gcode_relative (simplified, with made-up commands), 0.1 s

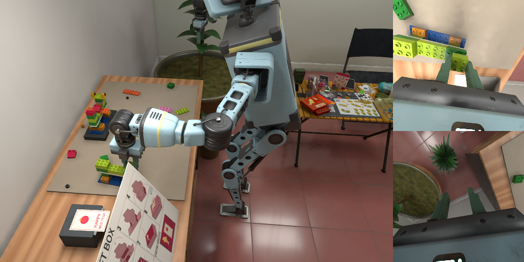R 338 -297 202, 0 0 -100, 19 98 0, 39. L 440 605 115, 0 1 -100, -100 2 0, 30. Base. Camera 77 1271 963, 13 -72 -68, -98 -18 1

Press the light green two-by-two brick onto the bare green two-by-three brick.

T2 G91 G1 X0.0 Y0.0 Z0.0 A0.0 B0.0 C0.0 S20.3
